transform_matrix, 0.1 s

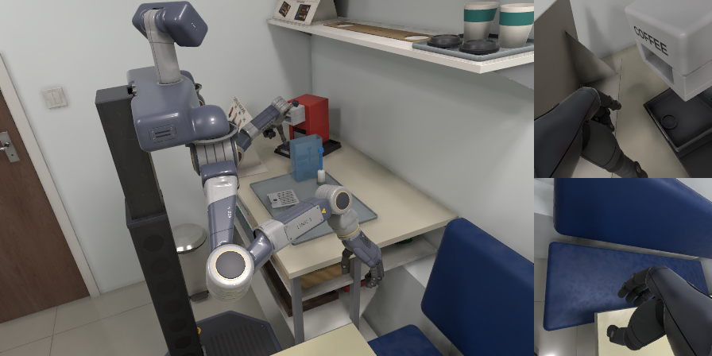R 365 -403 114, -22 11 -97, 79 -56 -25, 44, tips 15 17 124, 21 76 126, 4 77 125, -12 77 122, -27 79 109. L 504 518 115, 18 6 -98, 29 -96 0, 70, tips 15 12 123, 15 -101 125, 6 -44 75, -10 -40 68, -21 -39 61. Base. Camera -51 -1045 827, 26 84 -48, 94 -34 -9
right matrix: 0.566 0.794 -0.220 0.365 0.823 -0.556 0.113 -0.403 -0.033 -0.246 -0.969 0.114; gripper: 0.044; thumb: 0.015 0.017 0.124; index: 0.021 0.076 0.126; middle: 0.004 0.077 0.125; ring: -0.012 0.077 0.122; little: -0.027 0.079 0.109
left matrix: 0.940 0.293 0.175 0.504 0.288 -0.956 0.056 0.518 0.184 -0.002 -0.983 0.115; gripper: 0.070; thumb: 0.015 0.012 0.123; index: 0.015 -0.101 0.125; middle: 0.006 -0.044 0.075; ring: -0.010 -0.040 0.068; little: -0.021 -0.039 0.061
base: 0.000 0.000 0.000

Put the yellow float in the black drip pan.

right matrix: 0.566 0.794 -0.221 0.365 0.823 -0.556 0.113 -0.403 -0.033 -0.246 -0.969 0.114; gripper: 0.045; index: 0.021 0.077 0.126
left matrix: 0.945 0.277 0.175 0.498 0.271 -0.961 0.053 0.508 0.183 -0.003 -0.983 0.118; gripper: 0.056; thumb: 0.015 0.000 0.124; index: 0.015 -0.090 0.125; ring: -0.010 -0.040 0.066; little: -0.021 -0.039 0.059
